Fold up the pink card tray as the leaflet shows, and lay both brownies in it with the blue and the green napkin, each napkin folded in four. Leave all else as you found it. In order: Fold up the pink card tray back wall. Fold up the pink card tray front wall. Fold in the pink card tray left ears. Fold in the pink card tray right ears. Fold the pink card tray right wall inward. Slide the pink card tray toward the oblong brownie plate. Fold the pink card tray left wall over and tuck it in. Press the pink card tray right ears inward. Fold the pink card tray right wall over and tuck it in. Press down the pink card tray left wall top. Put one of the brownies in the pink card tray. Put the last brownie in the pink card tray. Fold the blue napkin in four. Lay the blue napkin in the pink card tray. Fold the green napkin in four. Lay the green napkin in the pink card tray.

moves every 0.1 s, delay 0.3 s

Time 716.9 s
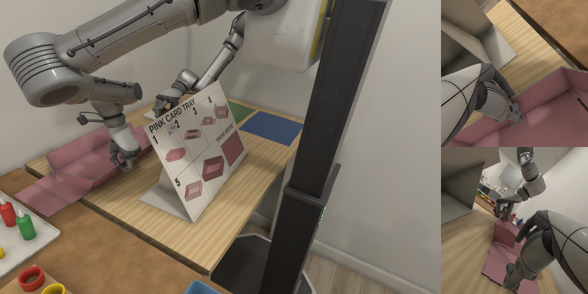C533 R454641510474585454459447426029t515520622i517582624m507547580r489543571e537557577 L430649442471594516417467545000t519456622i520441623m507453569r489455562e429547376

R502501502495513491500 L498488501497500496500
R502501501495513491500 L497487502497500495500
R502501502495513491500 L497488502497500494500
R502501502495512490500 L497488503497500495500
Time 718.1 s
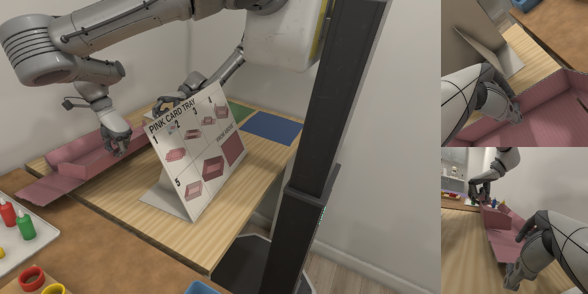C533 R455644512482583447416459464029t515519622i517582624m507547580r489543571e551564577 L427638444488599506413486547000t519456622i520441623m507451568r489454561e424541382

R502501501496512491500
R502501502496513491500
R502501502495513491500
R502501502495513491500
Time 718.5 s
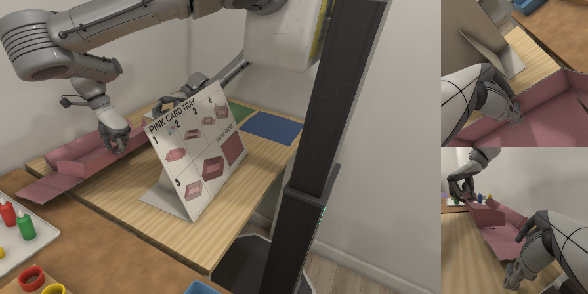C533 R456645513484581443405471486029t515519622i517582624m507547580r489543571e557569575 L426636444491599505413489547000t519456622i520441623m507451568r489454561e423540384

R502501502495512490500
R502502501495512490500
R501502502495512491500
R502502501496513491500
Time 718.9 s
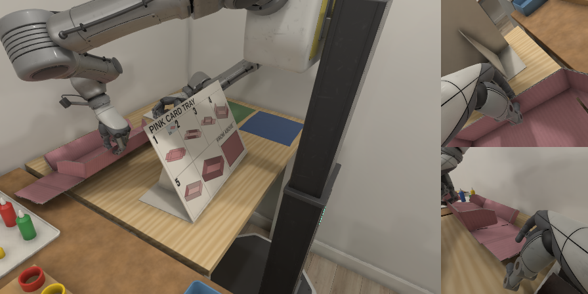C533 R456645514485579440401485506029t515519622i517582624m507547580r489543571e565575570 L426636444491599505413489547000t519456622i520441623m507451568r489454561e423539384

R502501501496513491500
R503501502495512491500
R502501502495512491500
R502501502495513490500
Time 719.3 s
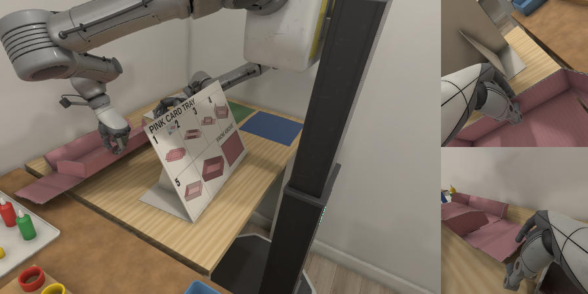C533 R457646515485576437403500524029t515519622i517582624m507547580r489543571e570581564 L426636444491599505413489548000t519456622i520441623m507451568r489454561e423540384

R502501501495513490500
R502502502496512491500
R502502501496512491500
R502501501496510492500
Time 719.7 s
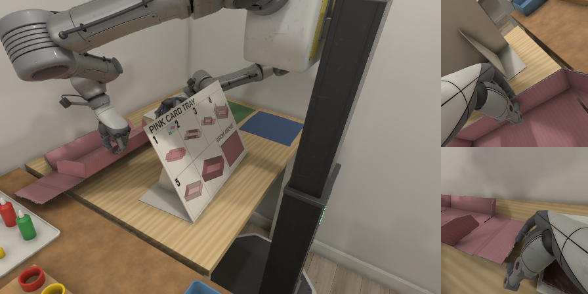C533 R457647515483573434410516541029t515519622i517582624m507547580r489543571e573586557 L426636444491599505413489548000t519456622i520441623m507451568r489454561e423540384

Lt501491495i501508496
hold
hold
hold
